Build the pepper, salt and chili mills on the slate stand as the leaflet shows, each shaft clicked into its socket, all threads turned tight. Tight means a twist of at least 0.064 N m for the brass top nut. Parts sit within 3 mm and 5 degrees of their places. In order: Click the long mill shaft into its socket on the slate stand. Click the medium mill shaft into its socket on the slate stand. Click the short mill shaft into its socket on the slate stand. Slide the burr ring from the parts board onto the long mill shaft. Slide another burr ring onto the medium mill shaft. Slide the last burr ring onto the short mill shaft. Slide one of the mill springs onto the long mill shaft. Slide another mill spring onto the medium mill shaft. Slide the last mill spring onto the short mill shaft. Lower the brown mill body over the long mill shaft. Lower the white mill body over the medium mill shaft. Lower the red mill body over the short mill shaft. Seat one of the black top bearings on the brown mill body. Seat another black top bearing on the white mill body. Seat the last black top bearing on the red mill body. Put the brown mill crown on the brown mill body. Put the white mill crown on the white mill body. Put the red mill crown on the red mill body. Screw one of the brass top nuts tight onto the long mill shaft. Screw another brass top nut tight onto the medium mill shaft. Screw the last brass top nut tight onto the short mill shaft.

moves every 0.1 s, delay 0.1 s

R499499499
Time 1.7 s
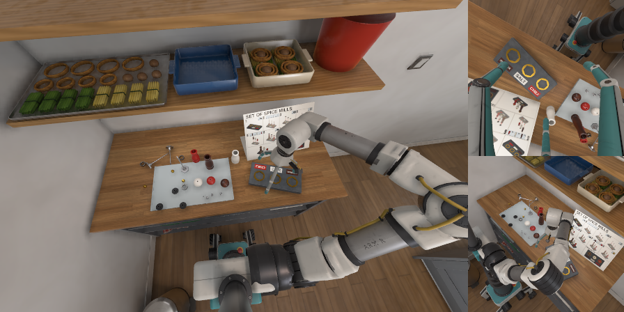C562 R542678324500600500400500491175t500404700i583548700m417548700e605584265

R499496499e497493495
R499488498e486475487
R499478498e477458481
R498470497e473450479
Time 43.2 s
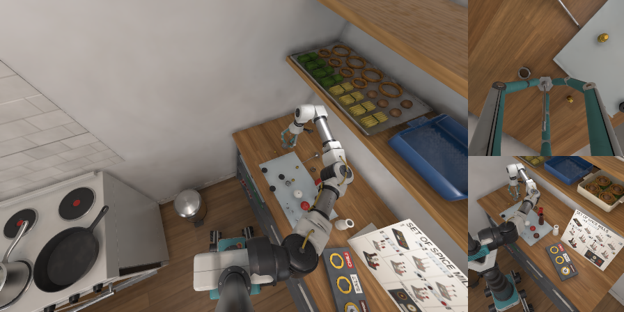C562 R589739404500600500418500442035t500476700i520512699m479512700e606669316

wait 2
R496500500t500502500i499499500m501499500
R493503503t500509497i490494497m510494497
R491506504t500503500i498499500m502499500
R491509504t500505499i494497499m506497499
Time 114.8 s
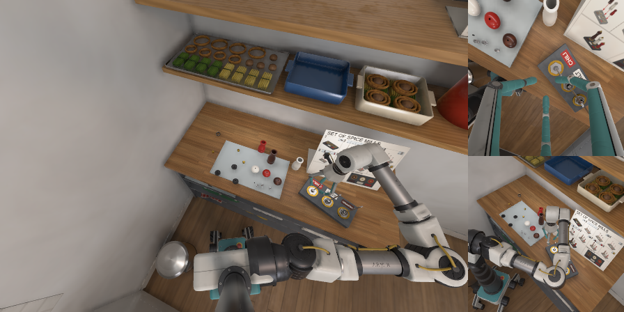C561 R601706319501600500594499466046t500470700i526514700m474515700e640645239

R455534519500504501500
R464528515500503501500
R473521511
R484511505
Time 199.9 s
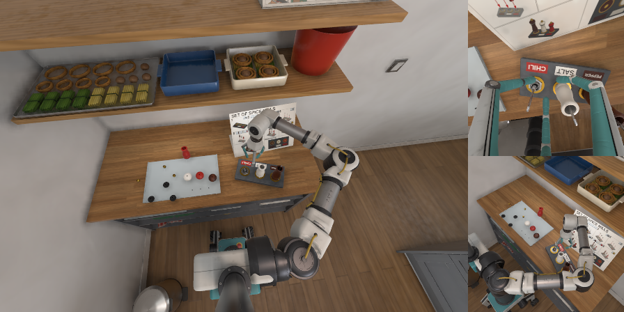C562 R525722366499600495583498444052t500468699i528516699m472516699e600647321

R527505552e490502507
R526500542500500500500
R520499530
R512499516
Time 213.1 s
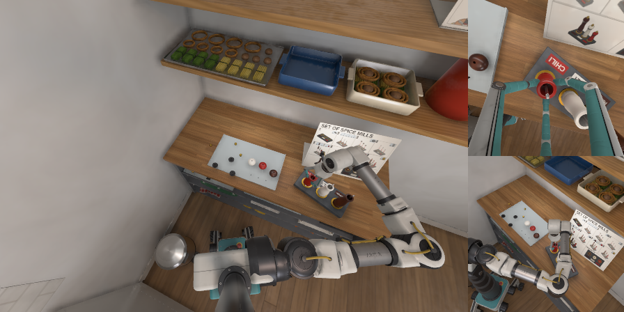C561 R607727336505599512583502444031t500479699i519512699m481511699e640656247

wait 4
R499499499500501500500t500505499i493496498m508496498
Rt500499500i500500501m501500500
Ri501500500m499500500
R498497499500499500500t500499500i501501500m498501500
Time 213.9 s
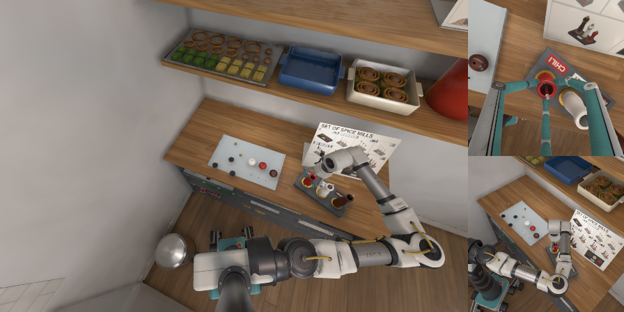C561 R607727336505599512583502444032t500478699i520512699m481511699e640656247

R498485499t500498500i501501499m498501500
R498471499t500497500i502501500m498501500
R497455499t500493500i506503500m494504500
R495448499t500494500
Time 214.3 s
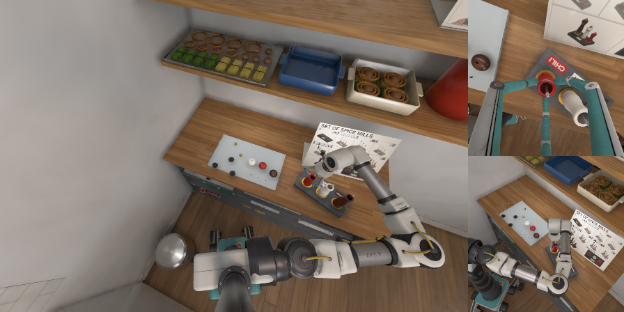C562 R607725336505599512583502444037t500475699i522513699m479512699e640655247

R486452501499500500500
R476463504
R459479507498500500500m499500500
R446492510498500500500
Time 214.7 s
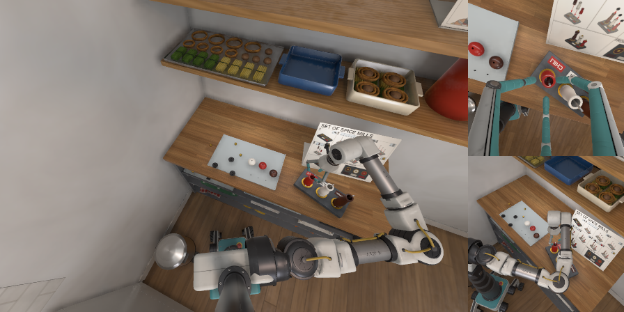C561 R605709337505599511583503444050t500469699i527516700m473516699e640654252

R436505512498500501500
R432513512498500501500
R431518511498500501500
R431520510498500501500
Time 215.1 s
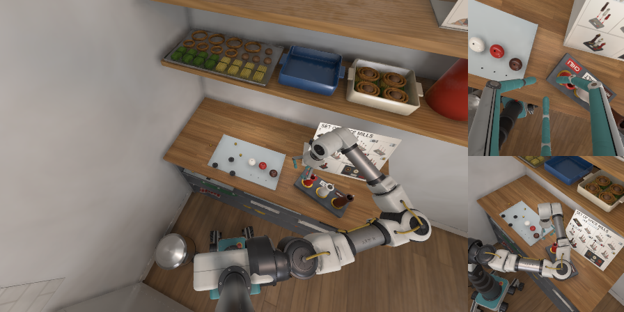C562 R585708341504600509583501444050t500469699i527516700m472516699e637652268

R431521509e479496552
R432521509498500502500e474495552
R432520508e470496552
R432521508498500502500e468501551
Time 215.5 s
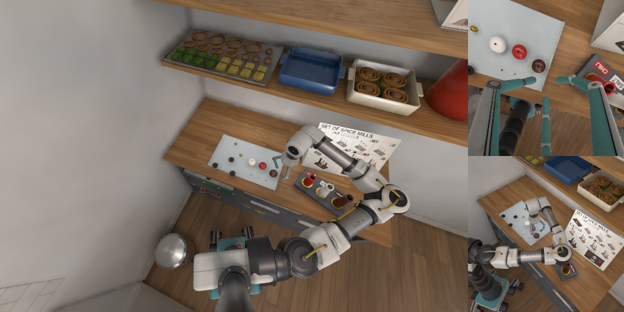C562 R562716345504600507583501444050t500469699i527516700m472516699e630651288

R432522507498500502500
R432521508
R432520508498500501500
R431520508
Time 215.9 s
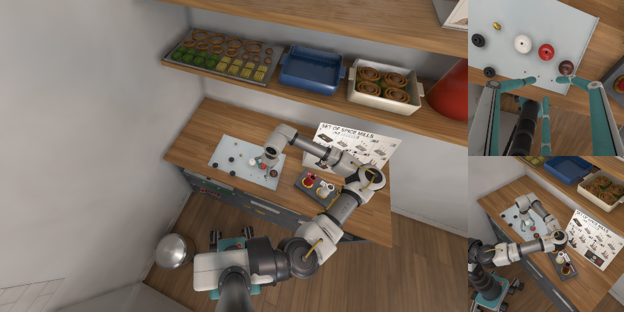C562 R542722347502600504583500444050t500469699i527516700m472516699e617651306

R431521509498500501500
R432521509
R434521508499500501500e449510533
R438519507
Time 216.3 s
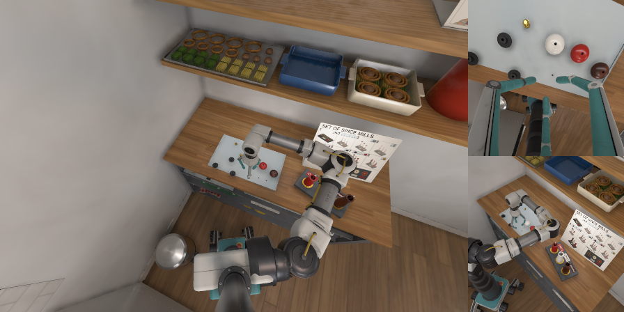C562 R516730351502600501583499444050t500469699i527516700m472516699e599654322

R448516506500500501500
R461512504500500501500
R478506502
R490502500
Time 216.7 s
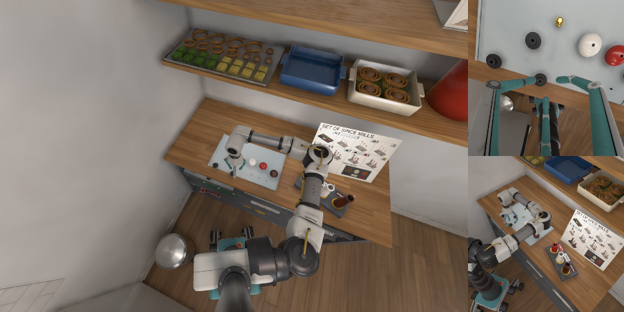C562 R498736353501600500583499444050t500469699i527516700m472516699e583657331

hold
hold
hold
hold
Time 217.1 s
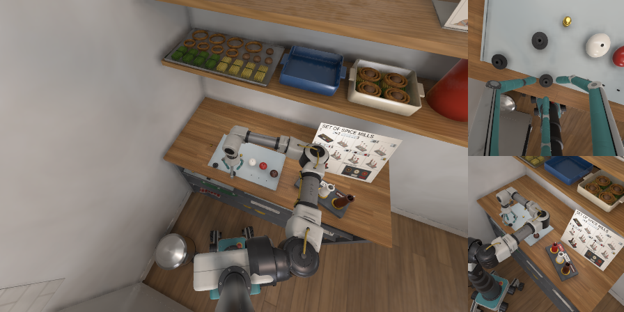C562 R496737354501600500583500444050t500469699i527516700m472516699e581658332

hold
R499510499i500499500m501500500
R500521499
R500527499
R500524499
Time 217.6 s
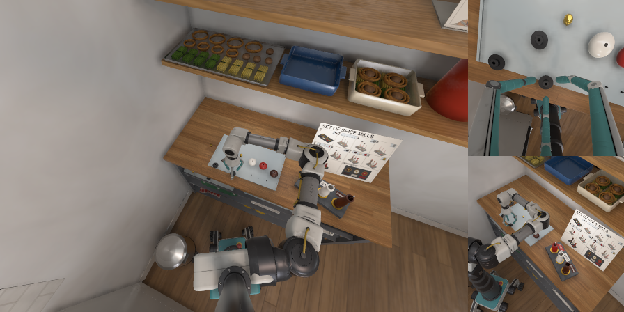C562 R496742354500600500583500444050t500469699i527515700m473516699e581660332

R499515499
R499507499
hold
hold
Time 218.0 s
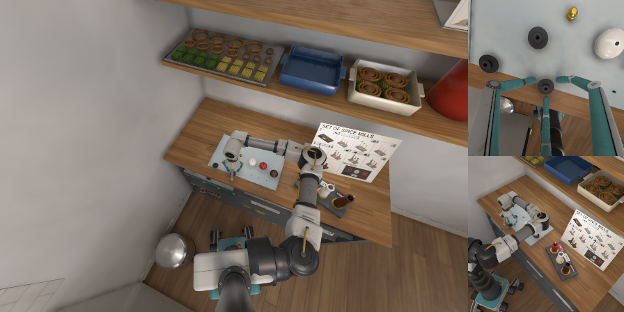C562 R496747354500600500583500444050t500469699i527515700m473516699e581663332

hold
Rt500502500i497499500m502498500
Rt500504500i495498500m504497500
Rt500504500m504497500
Rt500504500i496497500m504498500
Rt500504500i496497500m504498500
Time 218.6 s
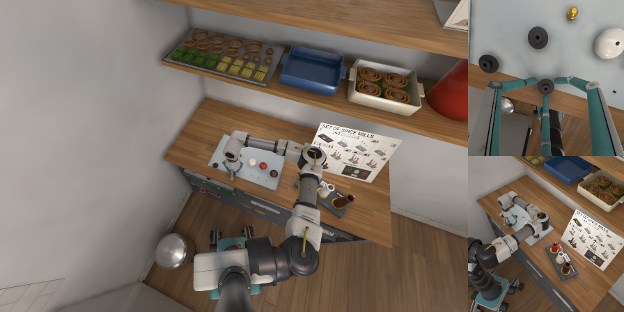C562 R496747354500600500583500444041t500472699i523514699m477513699e581663332

Rt500504500i496497500m504498500
Rt500504500i496498500m504498500
Rt500502500i497498499m503498499
Rt500505498i491495497m509495497
Rt500510497i486492495m514492495
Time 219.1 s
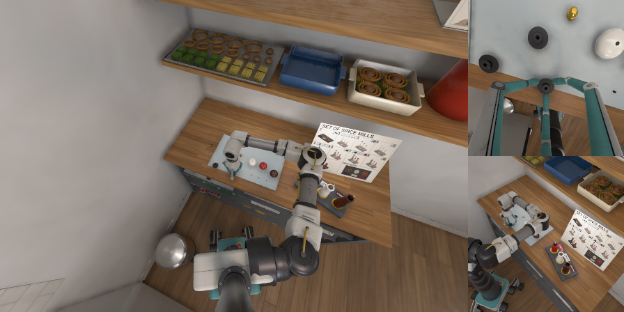C562 R496747354500600500583500444034t500476700i520511700m480512700e581663332

Ri486493495m514492495
hold
Rt500510497
Ri488493496
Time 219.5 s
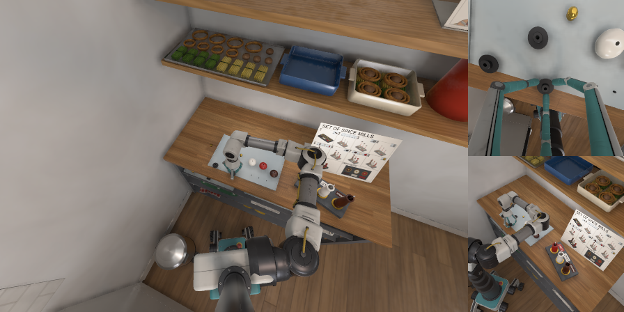C562 R496747354500600500583500444032t500477699i518511699m481511699e581663332

hold
hold
R499487498
R500476498
R503469497
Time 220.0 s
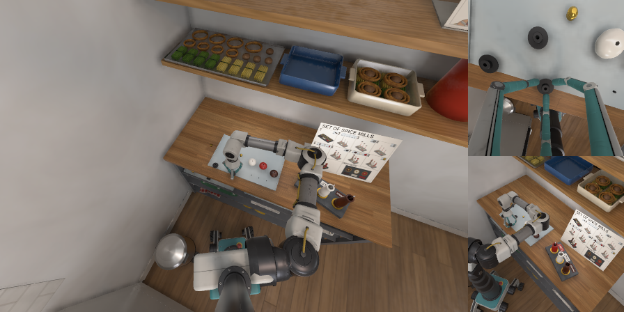C562 R496747354500600500583500444032t500477699i518511699m481512699e581663332

R510471495
R524474490
R540475485m513490495
R553476480e553487472
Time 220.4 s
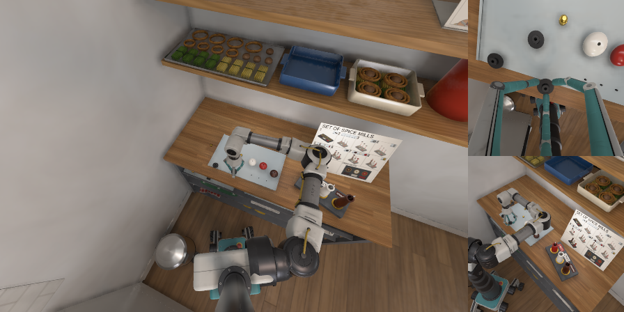C562 R499737352500600500583500444032t500477699i518511699m481512699e585658330

R561478477e560488464
R563480476e559489459
R564482476
R564483476
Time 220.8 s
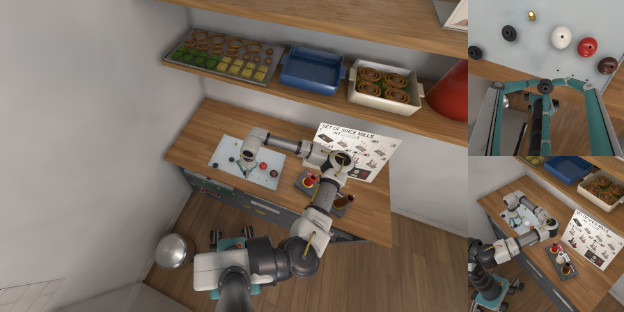C562 R519730346500600501583501444032t500477699i518511699m480511699e603654320

R564483475
R564483475
R564483475
R564484476
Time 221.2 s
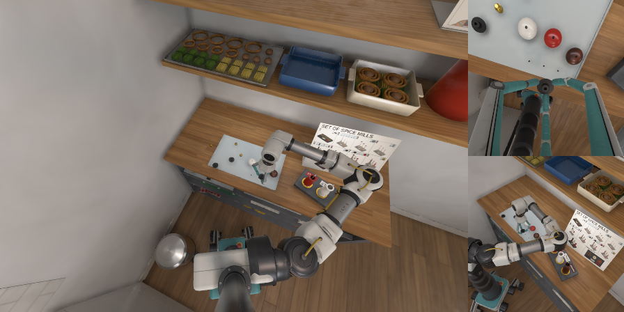C562 R540725338500600501583501444032t500477699i518511699m480511699e621653302

R564483476
R564482476
R564481476
R564480476
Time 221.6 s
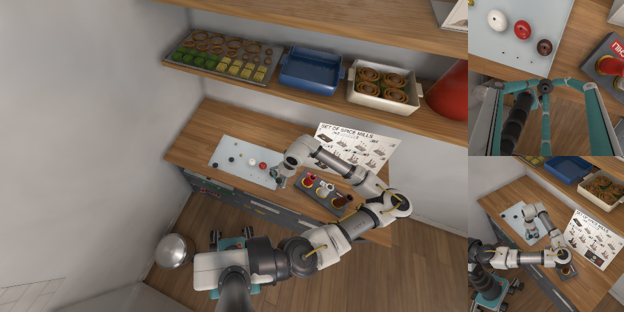C562 R559720331500600501583501444032t500477699i518511699m480511699e634653279

R564479476i489492496
R563477477e512506433
R563476478e508508439
R562475478e503510445
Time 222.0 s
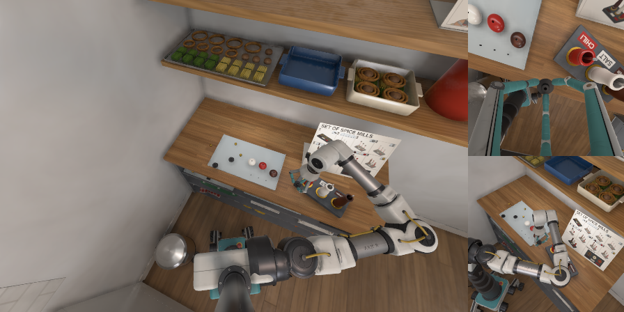C561 R584712323500600501583501444032t500477699i519510699m480511699e640653255

R562474479e500509450
R562474478
R562474479
R563475480
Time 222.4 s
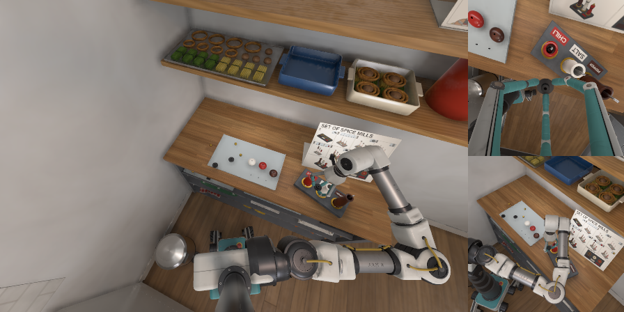C561 R606704315500600501583501444032t500477699i519510699m480511699e640656237

R563477480
R563481481e493468463
R561486483e491454464
R553490486e491451470
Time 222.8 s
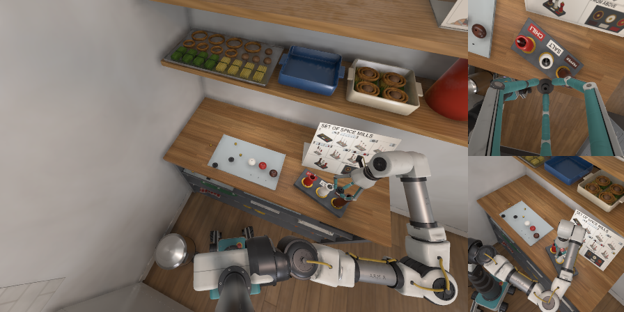C561 R627697309499600501583501444032t500477699i519510699m480511699e639656226

R543493490e492463480
R525497495e495477490
R510502498e497487495
R502503499e498491498
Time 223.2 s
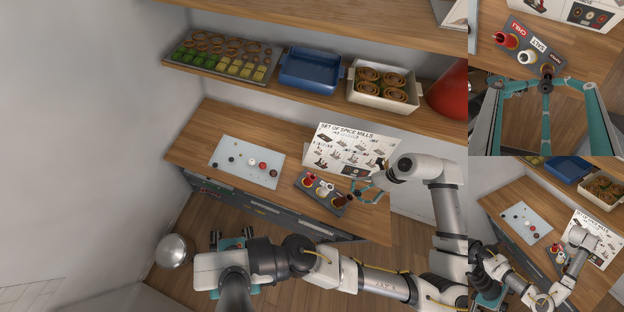C561 R642694305500600500583500444032t500477699i519510699m480511699e636642218

R499503499e498491498
R498503499e498493498
R498502499
R498502500
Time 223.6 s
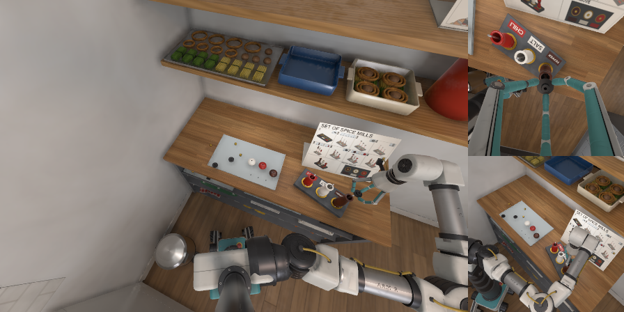C561 R643696305500600500583500444032t500477699i519510699m480511699e635639217

hold
hold
hold
R499499499
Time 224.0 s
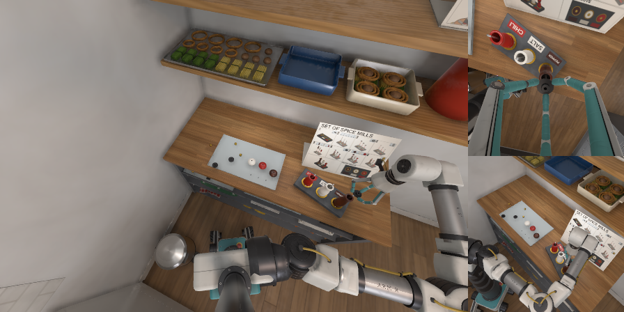C561 R643697305500600500583500444032t500477699i519510699m480511699e635638217

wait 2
R499503499
R499508499
R499512499i488494497m513490496
R500514499
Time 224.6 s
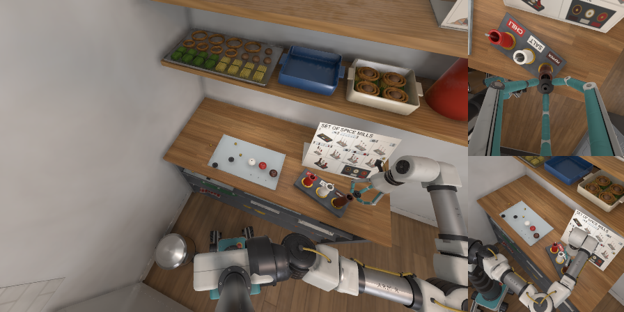C561 R643698305500600500583500444032t500477699i519510699m480511699e635639216

R499519500
R499523500
R499524500
R499521499i490492497m514490495
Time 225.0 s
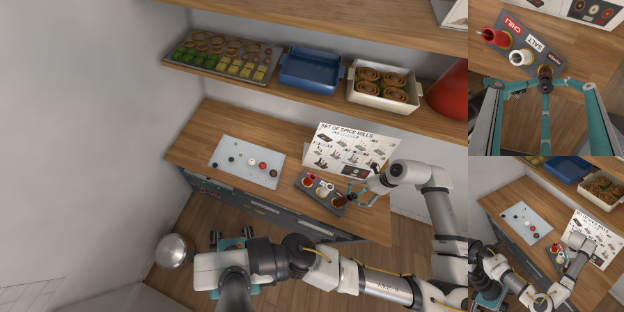C561 R643704305500600500583500444032t500477699i518511699m480510699e635639216

R498516499
R498511499
R499506500
Ri487493496m514493495
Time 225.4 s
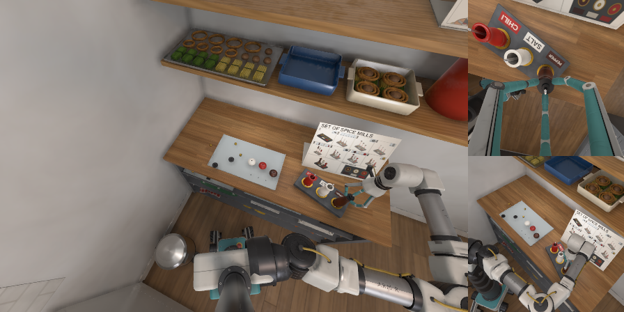C561 R643711305500600500583500444032t500477699i520510700m480509699e635639215

hold
hold
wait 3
R499500499500501500500t500505499i493497498m507496498
Rt500499500i500500501m500500501
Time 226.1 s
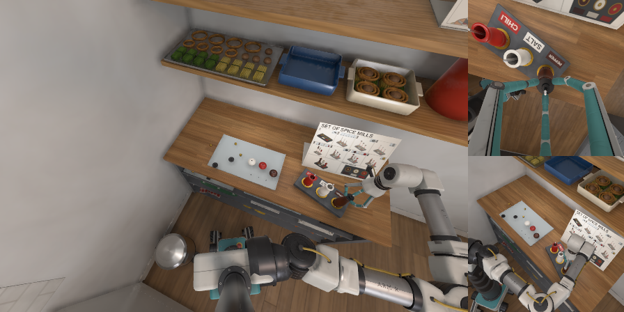C561 R644711305500600501583500444032t500477698i520510700m480510699e635639215

Ri501500500m499500500
R499498499499499500500t500499500i501501500m499500500
R499486500t500498500i502501499m498501499e502504503
R498474500t500498500i502501500
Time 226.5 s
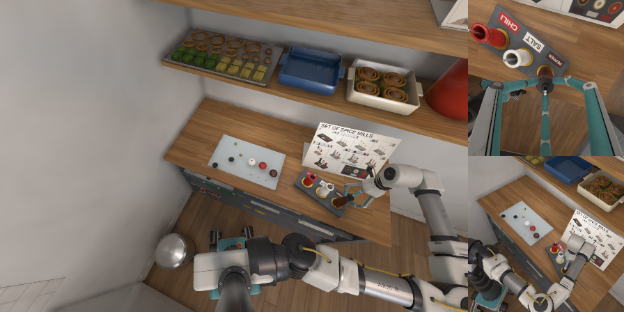C561 R644712305500600501582500443035t500475699i521510700m479511700e635639215

R495466503500501500500t500494500i506504500m495504500
R488466506t500496501i505504500
R475472515500502500500m497503501
R462480524500503500500
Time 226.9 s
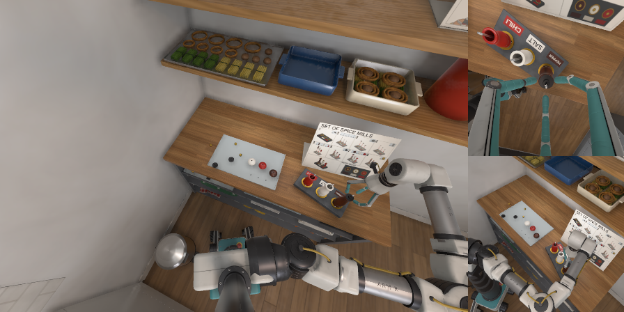C561 R643704306500600500583500444045t500470699i525513700m475513699e635639217

R450490531500504500500m499501500
R443498535500504500500t500499500
R439504536500504500500
R438508536500503500500
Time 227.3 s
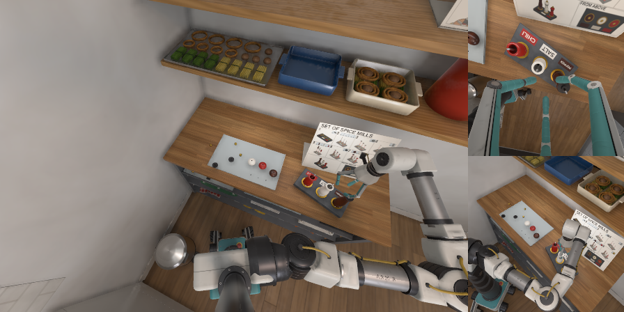C561 R628698315500600500580500440049t500469700i527515700m473515700e638641228

R438510535500504500500
R438512534500504500500
R438514533501504500500
R437515531501504501500
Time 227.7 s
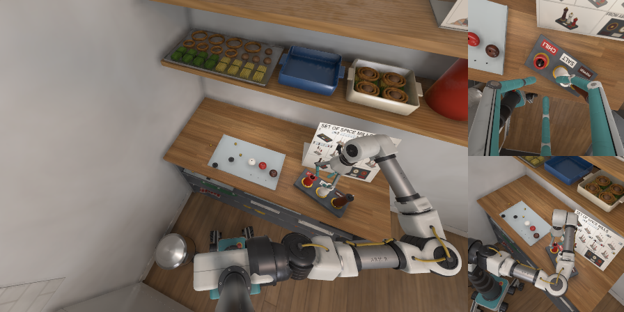C561 R608702327501600500577499437050t500468700i527515700m473515699e640647247

R437516529501504501500
R436517527500504501500
R436517525500505500500e481524559
R435518525500505500500e478521557
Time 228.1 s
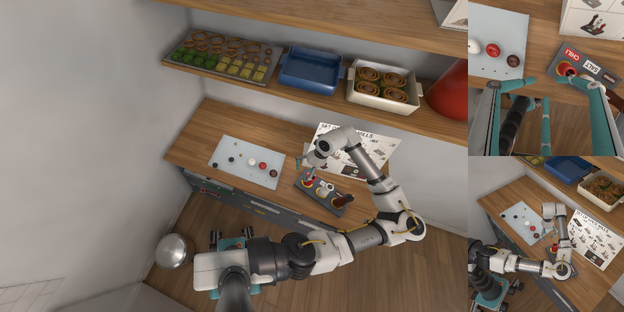C561 R589707337500600500575500434050t500468700i527515700m473515699e637657269

R435518524501505500500
R435518523501505500500
R436519523501505500500
R436519523500505500500
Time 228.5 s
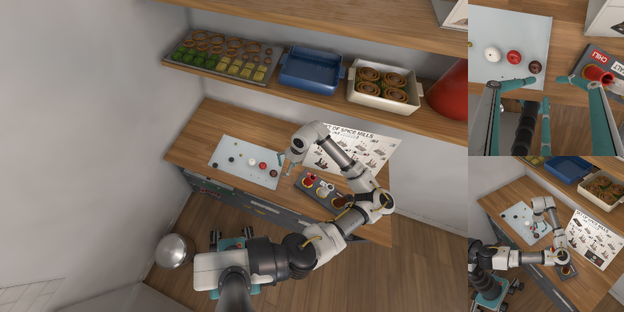C562 R568713346500600500571500429050t500468700i527515700m473515699e628664289

R436519524500505500500e462514547
R436518525500504500500e460507545
R436517526501504501500e458505542
R436517527501504501500
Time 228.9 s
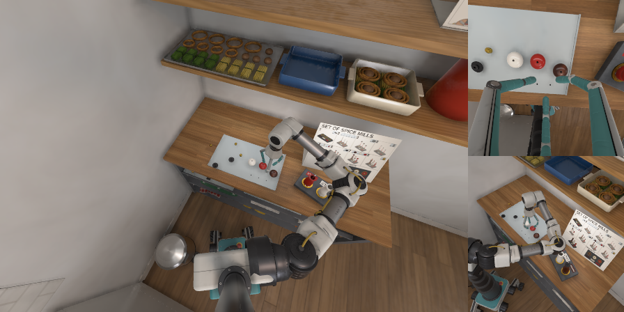C562 R544721355501600499566499425050t500468700i527515700m473515699e614670307

R437518527501504501500
R437518528501504500500
R437518527501503500500
R437519527501503500500
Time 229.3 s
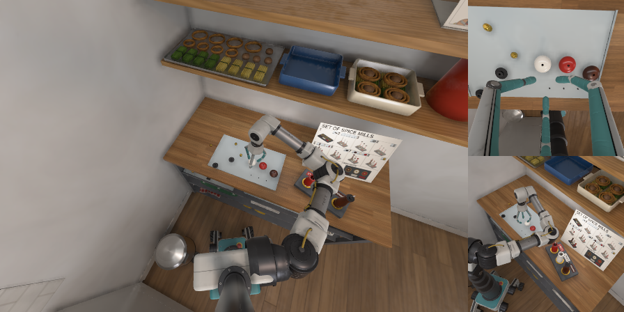C562 R523727365500600499562499422050t500468700i527515700m473515699e598672321

R439519526501503500500
R443518524
R452514519501502500500
R464510514
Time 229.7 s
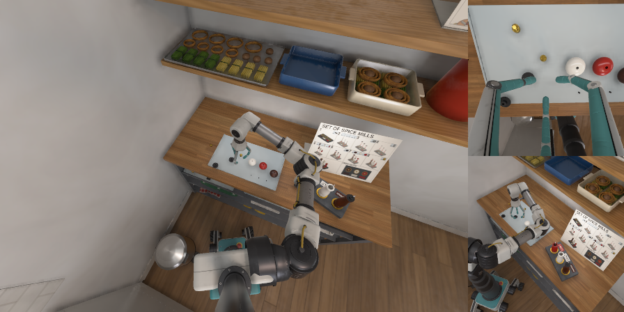C562 R503734374501600499560499420050t500468700i527515700m473515699e578675330

R479505507
hold
hold
R500499499
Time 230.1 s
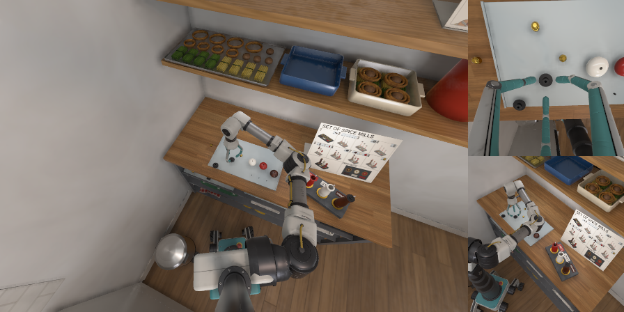C562 R494737378501600499559499419050t500468700i527515700m473515699e570676333

hold
hold
hold
R500510499t500501500m501500500
R500521500
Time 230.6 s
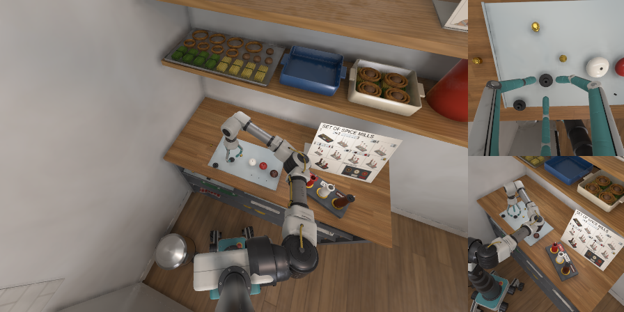C562 R494737378500600500559500419050t500468700i527515700m473515699e570676333

R500528500
R499525499
R499516499
R499507498
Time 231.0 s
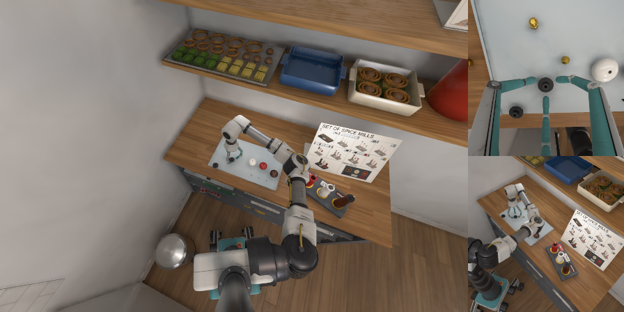C562 R494745378500600500559500419049t500469700i527515700m473515699e570679332

hold
hold
hold
Rt500505500i495498500m504498500
hold
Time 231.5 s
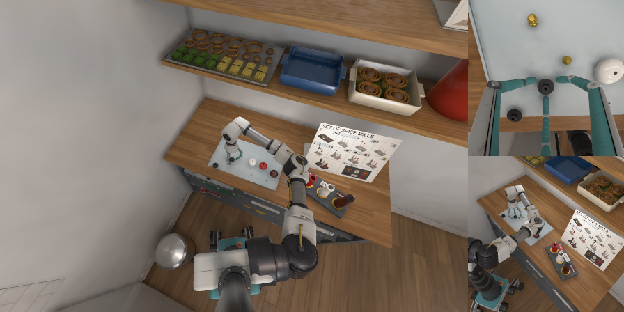C562 R494747378500600500559500419049t500469700i527515700m473515699e570680332

Rt500505500i495498500m504497500
Rt500505500i495497500m504497500
Rt500505500i495497500m504498500
Rt500505500i495497500m504498500
